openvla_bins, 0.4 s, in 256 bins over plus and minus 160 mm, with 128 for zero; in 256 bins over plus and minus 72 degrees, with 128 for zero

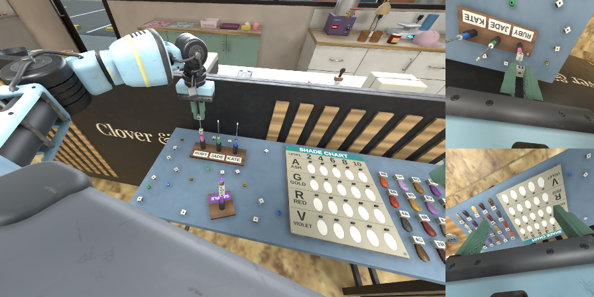R 383 56 230, 1 68 74, -92 -28 26, 110. L -85 -118 590, 0 68 73, -99 -12 11, 14. Base. Head 22 47. Camera 1387, 0 -68 -73

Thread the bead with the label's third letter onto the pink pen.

128 128 128 128 128 128 255 128 134 135 128 128 128 22 128 128 128 128 128
